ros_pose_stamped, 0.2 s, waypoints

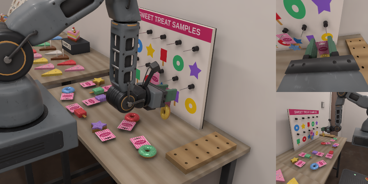R 536 -31 145, 99 2 -15, 2 -100 2, 33. Camera -63 -700 571, 52 73 -43, 82 -57 3
pose: {position: {x: 0.5364, y: -0.0307, z: 0.1449}, orientation: {x: -0.760, y: -0.013, z: -0.650, w: 0.001}}
gripper: {position: 0.0328}

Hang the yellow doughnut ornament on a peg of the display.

pose: {position: {x: 0.5539, y: -0.0428, z: 0.1455}, orientation: {x: -0.722, y: -0.002, z: -0.692, w: -0.001}}
gripper: {position: 0.0287}
